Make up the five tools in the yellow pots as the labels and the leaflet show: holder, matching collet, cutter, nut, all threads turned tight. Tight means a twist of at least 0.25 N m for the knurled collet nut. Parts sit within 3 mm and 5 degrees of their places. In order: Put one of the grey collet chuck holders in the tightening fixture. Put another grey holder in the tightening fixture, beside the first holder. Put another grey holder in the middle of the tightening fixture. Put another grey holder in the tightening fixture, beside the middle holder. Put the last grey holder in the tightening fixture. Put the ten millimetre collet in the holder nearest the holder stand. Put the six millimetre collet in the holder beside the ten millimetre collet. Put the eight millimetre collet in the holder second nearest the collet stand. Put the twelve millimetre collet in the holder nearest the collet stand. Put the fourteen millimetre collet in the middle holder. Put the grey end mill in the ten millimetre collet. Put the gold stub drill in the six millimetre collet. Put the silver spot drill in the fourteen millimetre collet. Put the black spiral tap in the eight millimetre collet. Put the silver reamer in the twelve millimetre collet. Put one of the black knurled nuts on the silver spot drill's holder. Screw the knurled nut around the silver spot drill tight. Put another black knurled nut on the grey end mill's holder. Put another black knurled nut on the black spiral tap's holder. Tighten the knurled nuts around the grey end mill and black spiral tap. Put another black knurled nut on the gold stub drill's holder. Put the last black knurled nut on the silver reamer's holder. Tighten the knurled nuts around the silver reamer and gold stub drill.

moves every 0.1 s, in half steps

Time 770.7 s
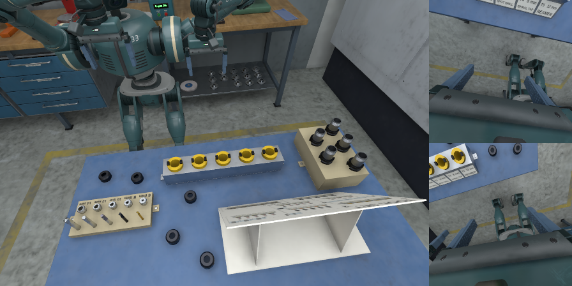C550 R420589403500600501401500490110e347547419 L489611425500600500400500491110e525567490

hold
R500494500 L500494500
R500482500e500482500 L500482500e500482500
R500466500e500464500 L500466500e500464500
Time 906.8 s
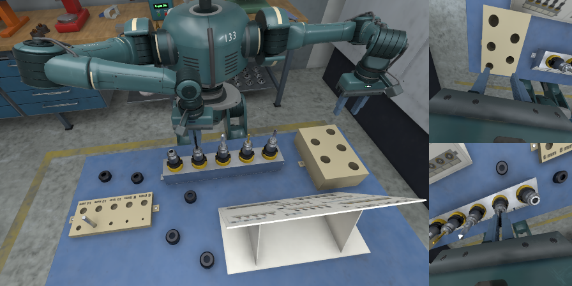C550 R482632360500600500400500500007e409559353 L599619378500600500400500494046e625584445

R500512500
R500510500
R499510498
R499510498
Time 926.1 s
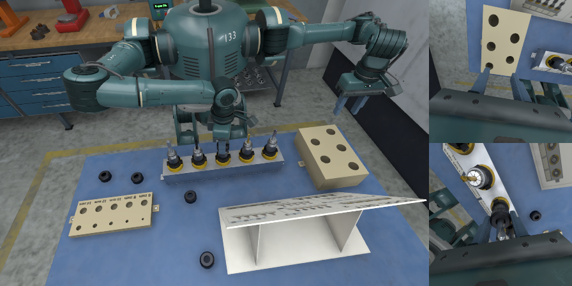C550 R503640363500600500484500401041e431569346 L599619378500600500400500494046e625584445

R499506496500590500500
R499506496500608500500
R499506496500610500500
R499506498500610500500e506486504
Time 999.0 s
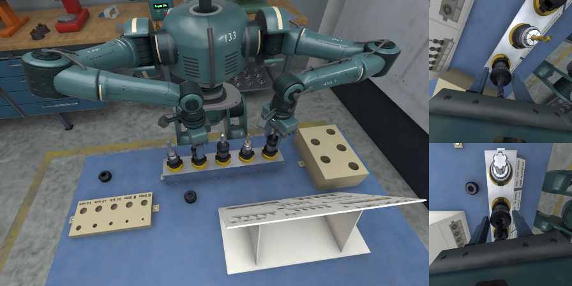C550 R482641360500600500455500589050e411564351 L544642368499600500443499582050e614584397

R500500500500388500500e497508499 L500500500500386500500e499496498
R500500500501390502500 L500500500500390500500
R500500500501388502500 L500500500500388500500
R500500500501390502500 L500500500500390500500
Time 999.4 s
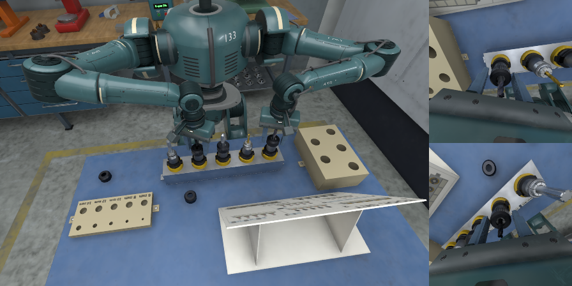C550 R482641360500600500404500527050e410566351 L545642368499600501401499513050e614584397

R500500500500390500500e496508499 L500500500498388501500
R500500500500392500500 L500500500498390501500e498496501
R500500500501388502500 L500500500500388500500
R500502500501388502500 L500500500500388500500
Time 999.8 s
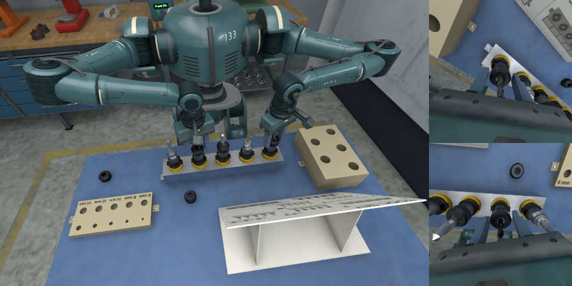C550 R482641360500600500414500449050e409568350 L544642368500600500423500436050e614584397

R500502500501388502500 L500500500500386500500
R500500500501390502500e498504501 L500500500500388500500e501496497
R500500500501394502500 L500500500498392501500
R500500500500428500500 L500500500498428501500
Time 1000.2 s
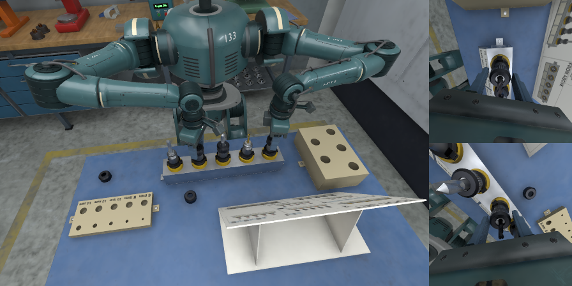C550 R482641360500600500470500405050e409570350 L544642368500600501486501401050e614584396

R500498500500470500500 L500500500500470500500
R500500500500494500500
L500500500500500500500
R500500500500500500480 L500500500500500500480
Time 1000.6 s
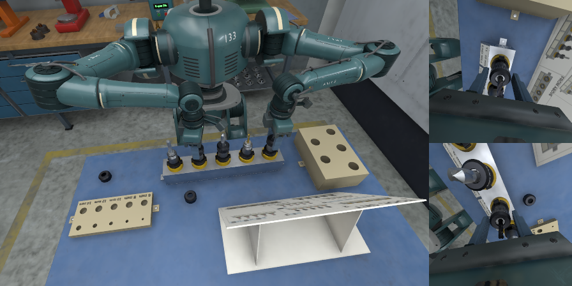C550 R482641360500600500492500400050e409570350 L544642368500600500509500400050e614584396

hold
hold
hold
R500500500500504500500 L499500498500504500500
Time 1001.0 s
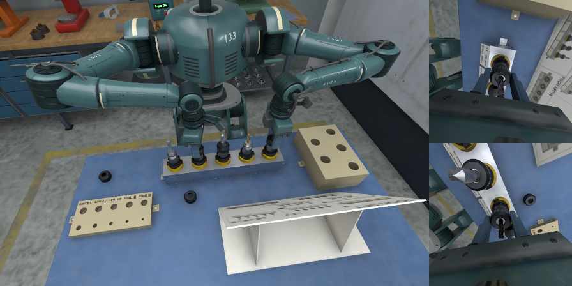C550 R482641360500600500492500400041e409570350 L544642368500600501509501400041e614584396

R500500500500538500500 L499500498500538500500
R499500498500580500500e503490501 L499500498500582500500
R499500498499604498500 L499500498500606500500
R499500498499612498500 L499500498500612500500e500494500
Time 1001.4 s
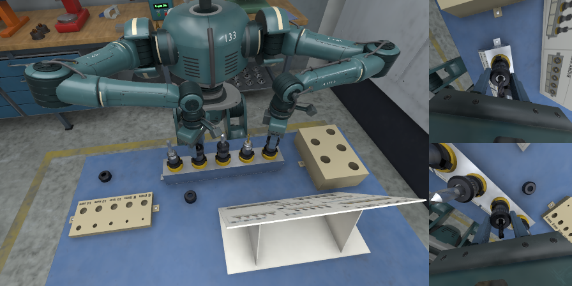C550 R482641360500600500446500416041e409569350 L544642368500600500460500408041e614584396

R500500500499610498500 L499500498500610500500
R502500499499612498500e505486503 L499500498500612500500
R501500497497610499500 L499500498500612500500
R499500498497610499500 L499500498500612500500
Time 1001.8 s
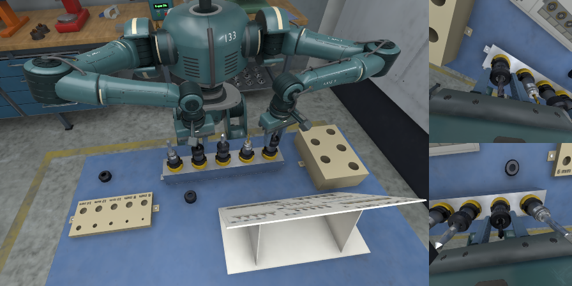C550 R482641360500600500402500482041e410566351 L544642368499600500406499467041e614584397

R499500498499612498500 L499500498502612499500
R499500498499610498500e503488503 L499500498502612499500e499494498
R499500498499610498500 L499500498500612500500
R502500499497612499500 L500500500500612500500
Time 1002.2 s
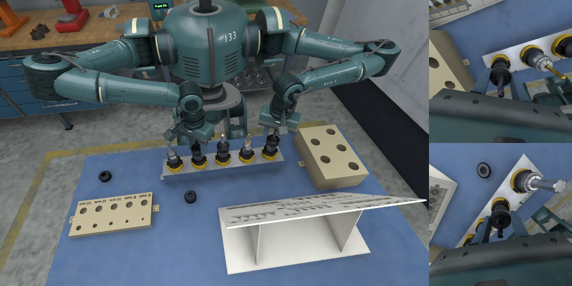C550 R482641360500600501420499560041e410565351 L544642368499600501412499547041e614584397

R502500499497612499500 L500500500499612498500
R501500497497612499500e501488502 L499500498499612498500e501496497
R499500498497610499500 L501500497500612500500
R501500497497612499500 L501500497500614500500
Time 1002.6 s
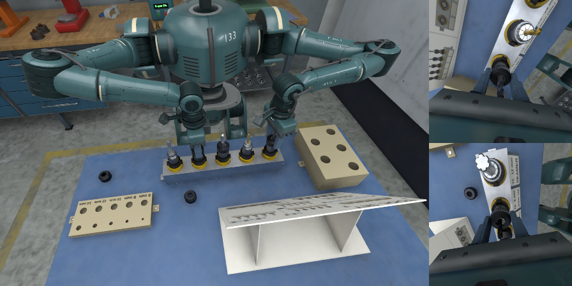C550 R482641360499600501490499599041e411563351 L544642368499600501476499597041e614584397

R501500497497610499500e503484503 L499500498499612498500
R501500497497612499500 L499500498499612498500
R499500498496610499500 L499500498499612498500
R499500498496610501500e508484504 L501500497500612500500e500494500
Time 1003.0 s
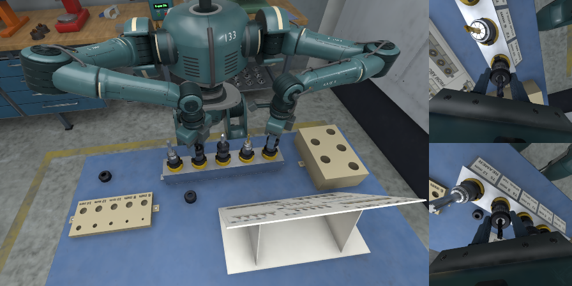C550 R482641360500600501566499575041e411561352 L544642368499600501555500583041e614584396

R499500498498610501500 L502500499500612500500
R499500498498612501500 L502500499498612501500
R499500498498612501500e510480505 L500500500497612499500
R499500498498610501500 L499500498499610498500
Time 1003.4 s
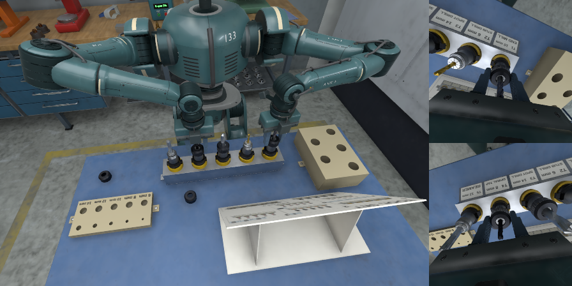C550 R482641360500600501600500503041e412558353 L544642368499600500599501516041e614584397

R499500498498610501500 L499500498500612500500
R499500498498610501500 L499500498500612500500e503494501
R499500498498612501500 L500500500500612500500
R499500498498610501500e513478506 L500500500499610498500
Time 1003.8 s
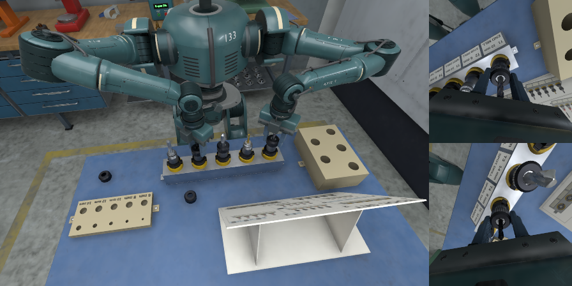C550 R482641360500600500577500436041e414554354 L544642368499600501584501446041e614584397

R499500498500574500500 L500500500499574498500
R499500498500530500500 L501500497500530500500
hold
hold
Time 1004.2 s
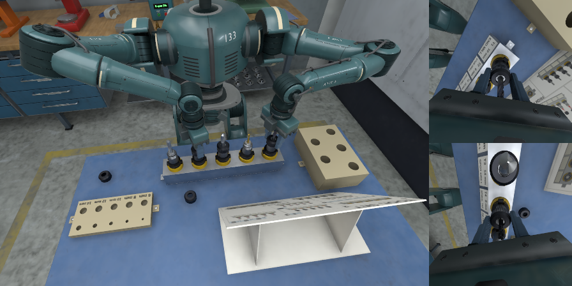C550 R482641360500600500542500409041e415553354 L544642368499600501553501416041e614584397

R500500500498498501510 L499500498499500498510
R500500500498498501509 L499500498499500498509
R500500500
R500500500
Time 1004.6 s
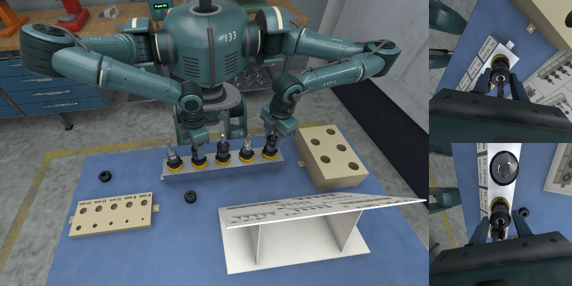C550 R482641360500600500543500410050e415552354 L544642368500600500553501415045e614584396

L500500500
hold
R500500500500498500500 L501500502500496500500
R500500500500466500500 L500500500500466500500
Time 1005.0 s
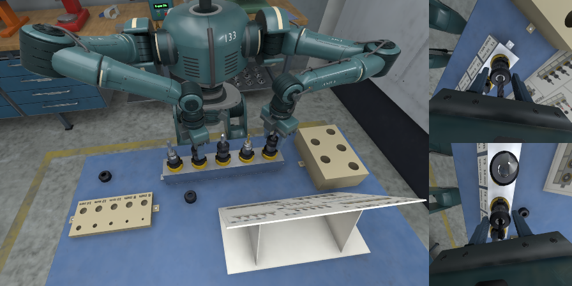C550 R482641360500600500544500410050e415552354 L544642368500600500554500416050e614584396

R500500500500426500500 L500500500500428500500
R500500500501404502500 L500500500498408501500
R500500500501400502500 L500500500498404501500e501494504
R500500500501398502500e494512496 L502500499500402500500
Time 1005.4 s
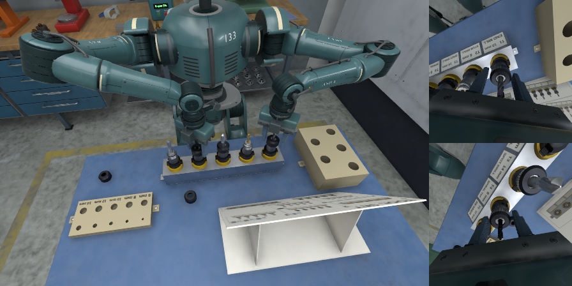C550 R482641360499600500589500454050e414556353 L544642368500600500593500462050e614584396

R500500500500400500500 L500500500500402500500
R500500500502400499500 L500500500500402500500
R500502500501398502500e497510497 L500500500500402500500
R500500500500398500500 L500500500500400500500
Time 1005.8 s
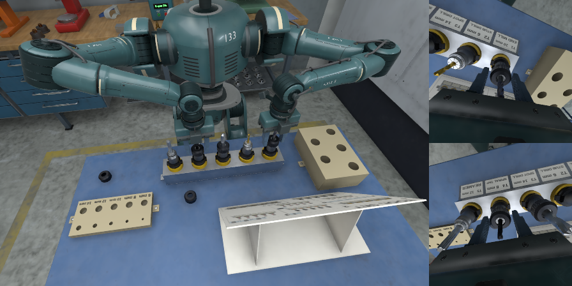C550 R482641360500600500596500527050e412558352 L544642368500600501594500534050e614584396

R500500500500400500500 L500500500498402501500
R500500500501398502500 L500500500498402501500
R500500500501398502500e501508497 L500500500500402500500e500496500
R500500500500398500500 L500500500500402500500
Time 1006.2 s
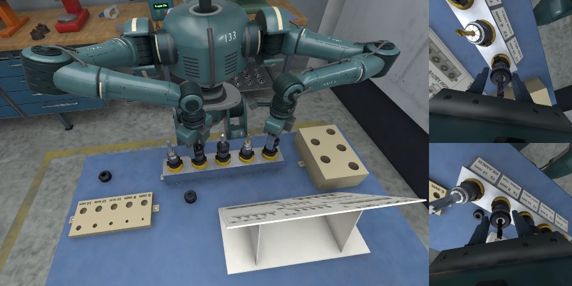C550 R482641360499600500552500585050e412561352 L545642368499600500548500588050e614584397

R500500500500398500500 L500500500500402500500
R500500500501400502500 L498500501500402500500
R500500500501400502500e499506498 L500500500500402500500e500496500
R500500500500398500500 L500500500500402500500
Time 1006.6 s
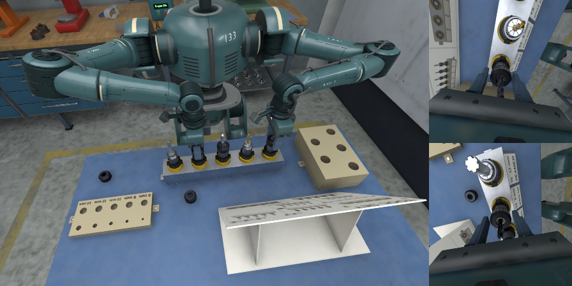C550 R482641360499600500480500598050e411563351 L544642368500600500477499597050e614584396

R500500500500398500500 L500500500498402501500
R500500500501398502500 L500500500500404500500
R500500500501400502500e499506498 L500500500500404500500
R500500500501432502500 L500500500500434500500
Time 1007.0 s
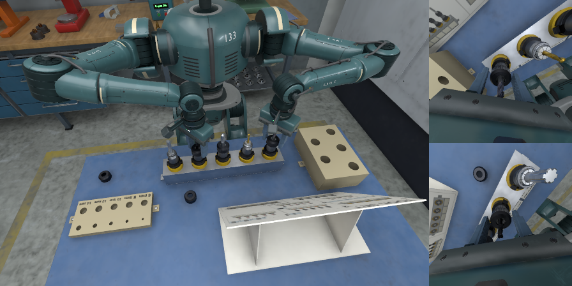C550 R482641360500600500424500565050e410565351 L544642368499600500424499565050e614584396

R500500500500474500500 L500500500500474500500
hold
hold
R500500500500500500480 L500500500500500500480
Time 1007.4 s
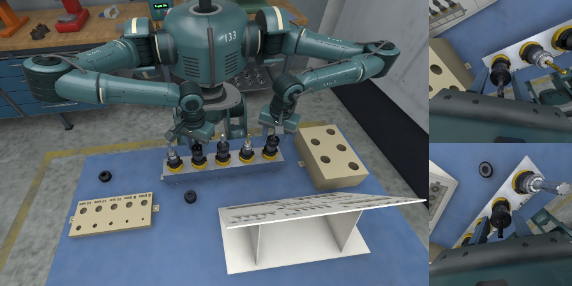C550 R482641360500600500412500548050e410566351 L544642368500600500412499548050e614584396

hold
hold
hold
R500500500500502500500 L500500500500502500500
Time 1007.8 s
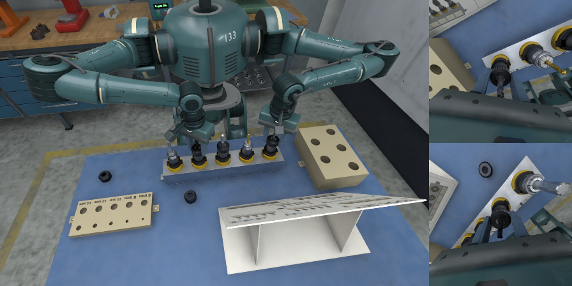C550 R482641360500600500412500547041e410566351 L544642368499600500412499547041e614584396

R500500500500534500500 L500500500500532500500
R500500500500576500500 L500500500500572500500e500494500
R500500500499598498500 L500500500500592500500
R500500500499604498500e503488503 L502500499500598500500
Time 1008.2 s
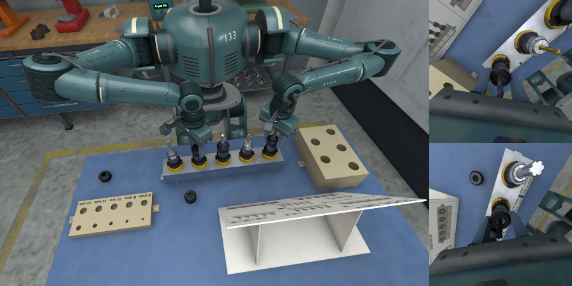C550 R482641360500600500442500581041e410565351 L544642368499600500440499580041e614584396

R500500500499604498500 L502500499500598500500
R502500499499602498500 L502500499500596500500
R501500497499604498500e503488503 L502500499499598498500
R501500497499604498500 L502500499499598498500
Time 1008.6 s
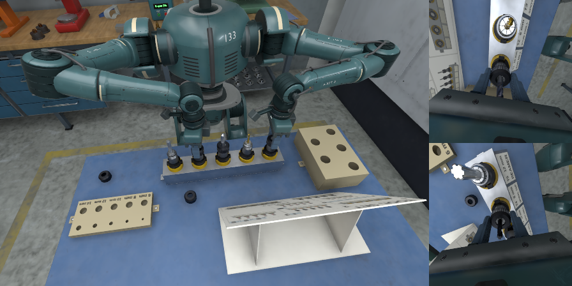C550 R482641360499600501514499599041e411562351 L544642369499600500508500600041e614584397

R501500497497604499500 L501500497500598500500e500496500
R499500498497602499500 L501500497502596499500
R499500498497604499500e504484505 L501500497499598498500
R499500498497604499500 L501500497499598498500
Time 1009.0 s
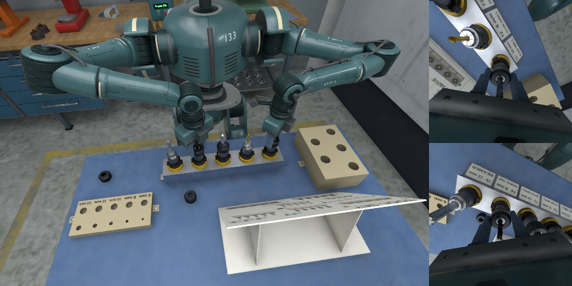C550 R482641360500600501573499569041e412560352 L544642369499600501565500576041e614584397

R501500497498604501500 L501500497499598498500
R499500498498604501500 L501500497499598498500e497494497
R499500498498604501500 L501500497499598498500
R499500498498602501500e508482506 L501500497500598500500
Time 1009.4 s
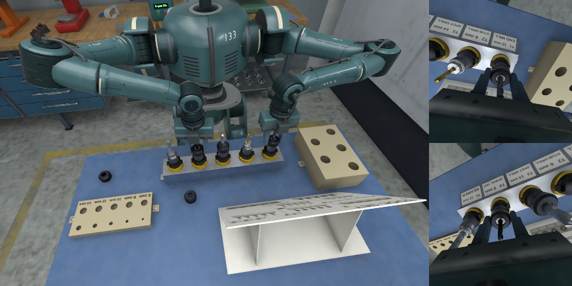C550 R482641360500600500600500490042e413558352 L545642368500600500600500506041e614584397

R499500498500586500500 L500500500502582499500
R500500500499560498500 L500500500502558499500
R502500499500538500500 L500500500499538498500
R503500501500522500500 L501500502499524498500
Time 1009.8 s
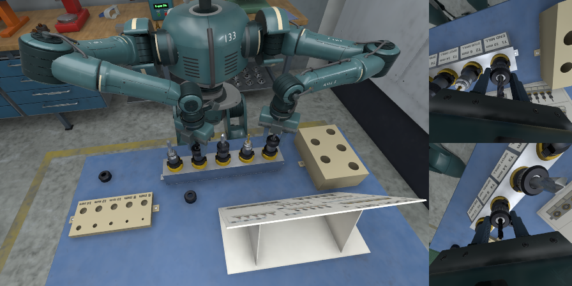C550 R482642360499600500584500446042e414555353 L544642368499600500593501462042e614584397

R502500499500512500500 L501500502500514500500
hold
hold
R502500499499502498515 L500500500500502500515
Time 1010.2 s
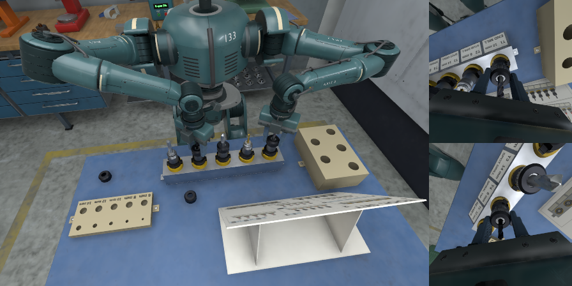C550 R482642360499600500582500443041e414555353 L544642368499600500590501457041e614584397

hold
R500500500500502500500
hold
hold
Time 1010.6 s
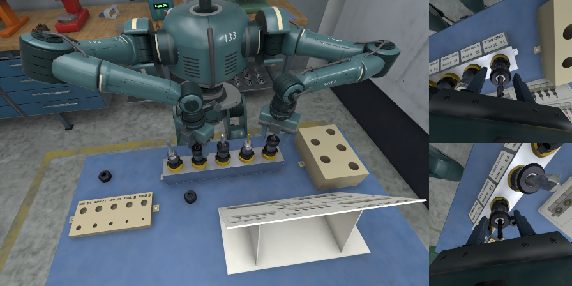C550 R482642360500600500581500442056e414555353 L544642368499600500590501457056e614584397

R500482500 L500482500
R500460500 L500458500
R501436502 L500434500e498466501
R501418502 L500416500e496454501
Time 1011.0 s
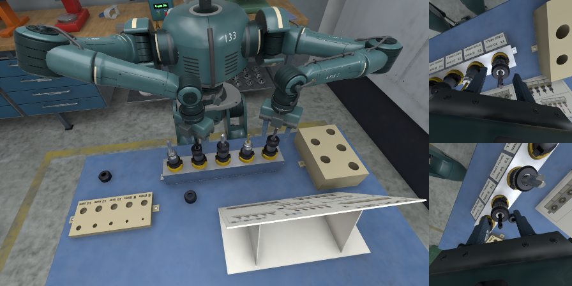C550 R482636360500600500581500442056e412552356 L544636368499600500590501457056e614580397

R500412500 L500412500
R500414500 L500412500
R500432500 L500430500
R500456500 L500454500
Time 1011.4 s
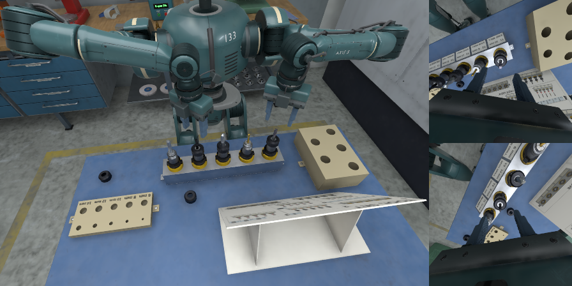C550 R482616360500600499581500442056e408545361 L545616368499600500590501456056e613572397

R500476500 L500476500
L500492500
hold
hold
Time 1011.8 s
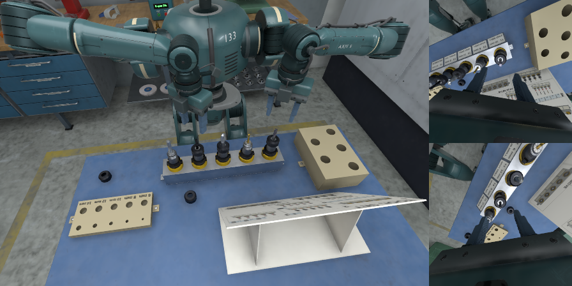C550 R482613360500600500581500442056e408544361 L545613368499600500590501457056e613571397

B500501497
B499506486
B499514468
B499521451
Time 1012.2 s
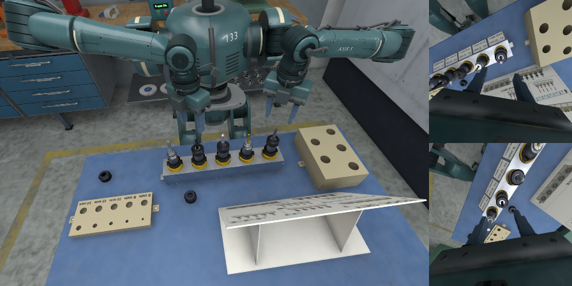C550 R480613361500600500578500437056e407544366 L543613366499600500587501451056e613571392

B499525440
B499526437
B499524442
B499520452
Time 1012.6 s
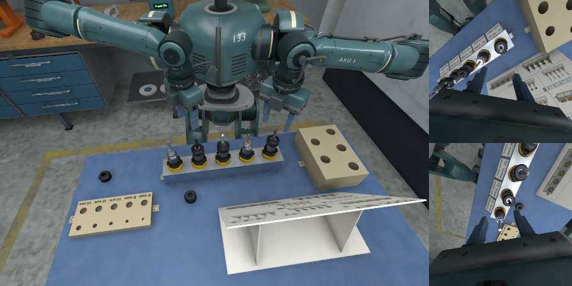C550 R477613366500600500565500424056e405544383 L540613359499600500577501436056e613571372

B499514468
B499506486
hold
hold
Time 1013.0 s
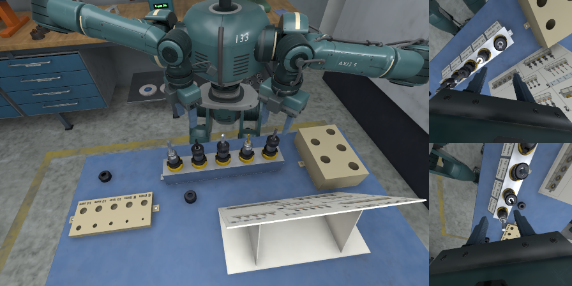C550 R476613367500600500562500422056e406544389 L539613358499600500574501433056e612571366

hold
hold
hold
hold
R476514504500480500500 L480514492500492500500
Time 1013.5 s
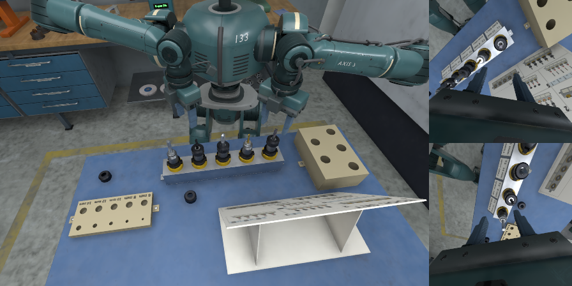C550 R476613367500600500562500422056e405544389 L539613358499600500574501433056e612571366

R449528506500458500500 L459530484500482500500
R424542507500440500500 L436544479500476500500
R410552509500428500500 L424552475500470500500
R405556513501420502500 L419558472500468500500
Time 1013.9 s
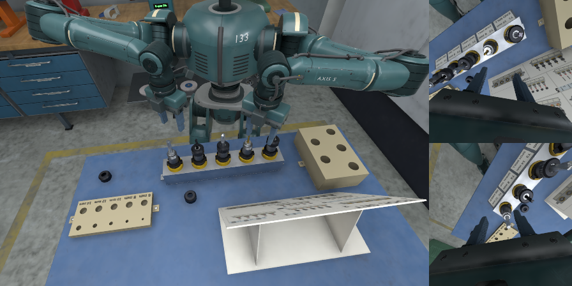C550 R462621368500600499588499453056e392555395 L526622353499600501585501447056e601573358

R406554510501420502500e431558563 L418556471498468501500e423512459
R405554507501420502500e440556571 L418558471498466501500
R405554505501418502500e445558575 L418558471498466501500
R406554498500418500500e457554574 L418556471498468501500
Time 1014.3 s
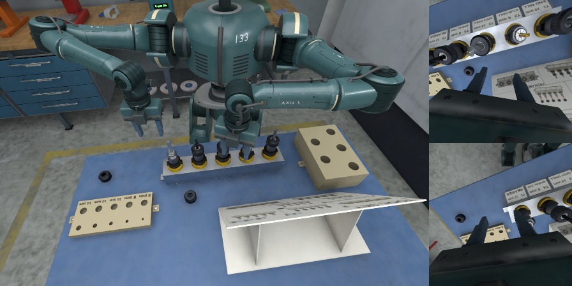C550 R441633370500600500599500511056e378568410 L509634347500600501595500469056e584577349

R406556491500416500500 L418558471498466501500
R408554484501418502500 L419558472498466501500
R410554478501420502500 L419556472498466501500
R410554471501418502500 L418560471498466501500
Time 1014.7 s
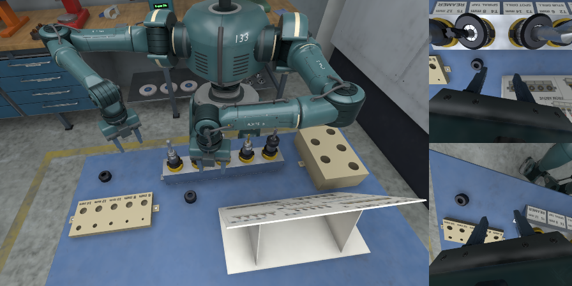C550 R421645367501600500575499566056e373577423 L491647341500600500600500494056e565584346

R412552471500420500500 L423560471498464501500
R416552469500418500500 L428564474499464503500
R422550469498418501500e500506500 L437564477499468503500e432534510
R431546470498422501500 L456556483498476501500
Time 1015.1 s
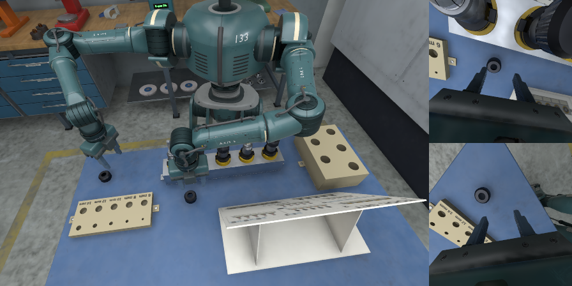C550 R403657360501600501525499597056e372581425 L476660336500600501598500519056e549592347

R440542474498430501500 L476540491498484501500
R454538482501452502500 L492522496
R468532487501472502500
R485518494
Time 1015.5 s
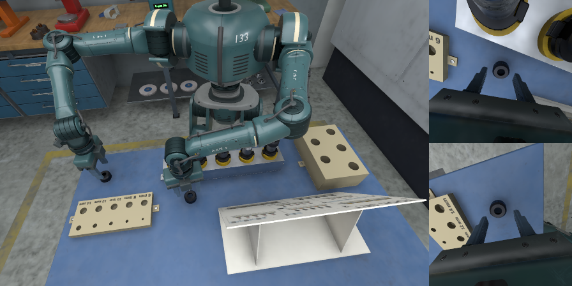C550 R393665356500600501488499599056e372582423 L473666335500600500597500526056e545595348

L500500500
R500500500498500501500
hold
hold
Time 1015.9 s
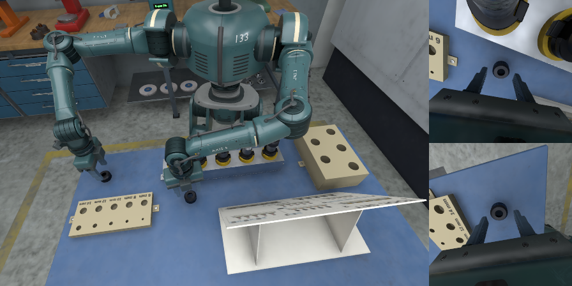C550 R392666356500600500487500599056e372582423 L473666335500600500597500526056e545595348

R499520496 L503518497
R498538494 L506534494
R498542494 L504542494
R499534498 L501540497
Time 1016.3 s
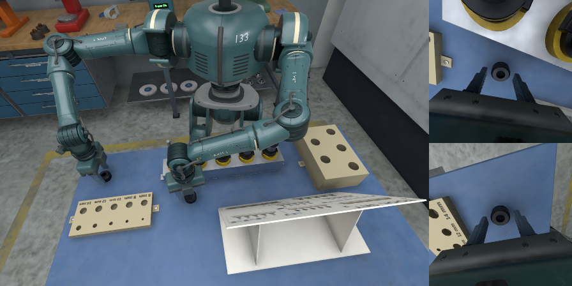C550 R392672355500600500487500599056e373584420 L474671334500600500597500526056e545598349

R500520500 L501526502
R500506500 L500508500
hold
L500500500
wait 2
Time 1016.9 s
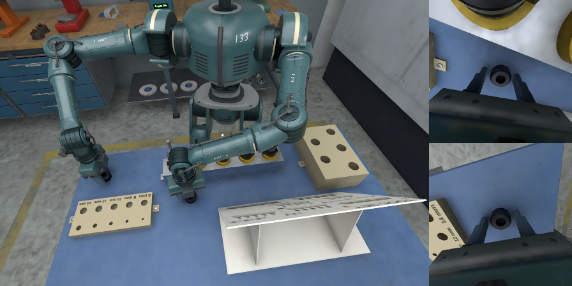C550 R392674355500600500487500599056e373585419 L474675334500600500597500526056e544600349

R500500500500500500474 L500500500500500500474
hold
hold
hold
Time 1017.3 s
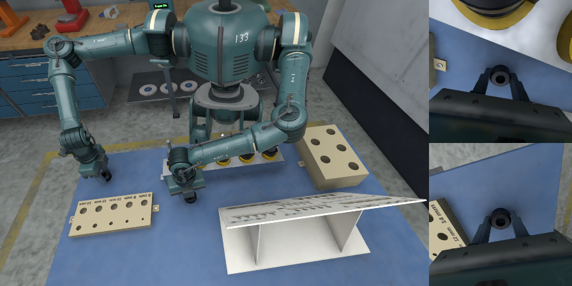C550 R392674355500600500487500599042e373585419 L474675334500600500597500526041e544600349

hold
hold
L500486500500490500500
L500460500500474500500
L498434494500454500500e504460492
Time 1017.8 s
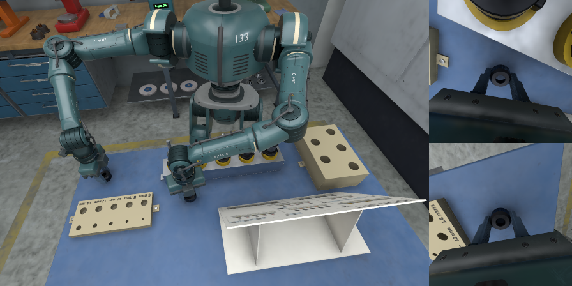C550 R392674355500600500487500599041e373585419 L474671334500600500594500534041e545598349

Re503496497 L494416489500432500500
R502486499500492500500 L490408482500418500500
R502462499500480500500 L483402474499414503500
R511436501500466500500 L483408468498416501500
